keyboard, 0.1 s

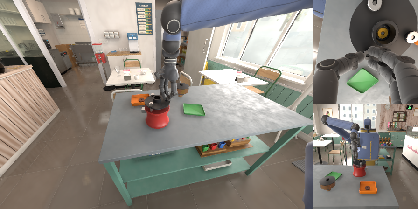R 63 303 520, 0 100 0, -50 0 87, 6, tips 0 -14 176, 15 14 177, -15 15 178. Camera 1335, 0 57 82, 100 0 0

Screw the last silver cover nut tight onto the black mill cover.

> r1 s1 z5 thumb 0 -1 0 middle 0 1 1
